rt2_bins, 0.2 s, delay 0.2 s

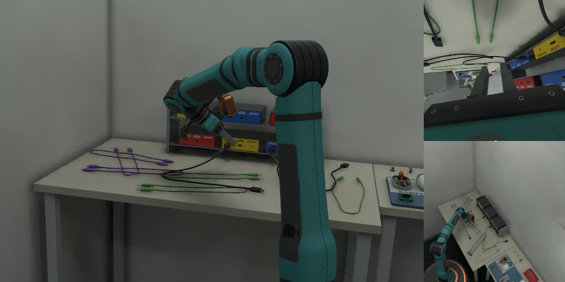R 609 291 125, 37 -67 -64, 87 48 0, 24. Camera -1082 0 565, 95 20 -25, 21 -98 4

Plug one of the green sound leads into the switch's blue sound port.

0 135 116 116 128 128 124 200
